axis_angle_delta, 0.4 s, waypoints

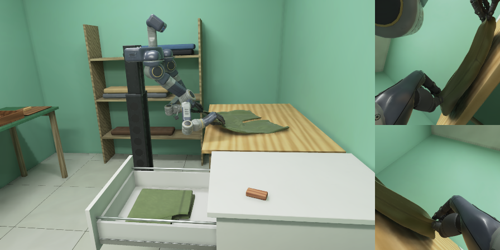R 487 -221 281, 77 40 -50, 42 27 87, 0, tips 16 38 124, 21 52 126, 2 47 125, -13 47 122, -27 49 110. L 338 72 280, 78 39 -49, -60 20 -78, 0, tips 15 -39 124, 21 -49 125, 6 -52 126, -13 -47 122, -28 -49 109. Base. Camera 476 -1736 747, -13 94 -30, 99 12 -4

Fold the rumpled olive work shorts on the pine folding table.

right position: 0.6 0.2 -0.3; rotation: -0.31 0.95 0.09 0.2; thumb: 0.3 3.2 -1.6; index: -0.2 -2.1 -0.9; middle: 0.2 -0.7 -0.4; ring: 0.0 0.1 0.0; little: 0.0 0.1 0.0
left position: 0.6 0.2 -0.3; rotation: -0.27 0.95 0.15 0.4; thumb: 0.3 -3.0 -1.5; index: -0.2 1.8 -0.8; middle: -0.1 1.0 -0.6; little: 0.0 0.0 0.0
base: -0.2 -0.1 0.0
